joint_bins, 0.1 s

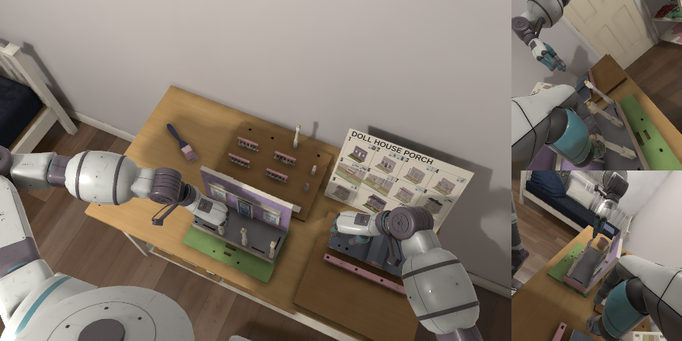R joints 51 75 -44 113 109 -70 -56, 513 -341 263, 0 0 -100, 11 99 0, 11, tips 22 36 153, 23 80 155, 9 55 93. L joints 87 57 -97 131 72 -40 -18, 462 53 205, 21 -5 -98, 0 100 -5, 0, tips 21 -43 153, 24 -72 155, 9 -56 79. Torso joints 554. Base. Camera 79 -208 1441, 42 15 -89, 32 -95 0

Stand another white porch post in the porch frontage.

128 128 128 128 128 128 128 24 128 128 128 128 128 128 128 128 128 128 128 128 128 128 128 128 0 127 133 130 127 123 130 128 128 128 128 128 128 128
